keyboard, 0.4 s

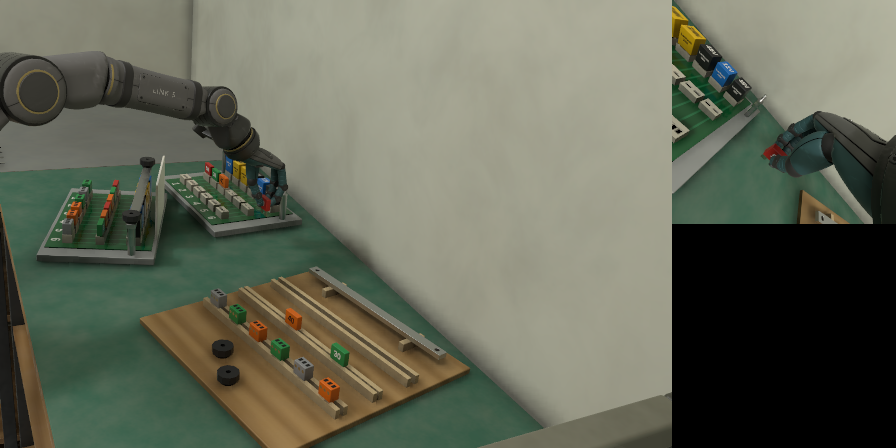R -77 496 1236, 4 100 3, 85 -5 53, 5, tips 13 32 104, 20 49 105, 5 49 105. Base. Camera 590, 4 39 92, 99 -11 0

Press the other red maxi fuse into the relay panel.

> a1 w1 x5 B 5 109 0.1
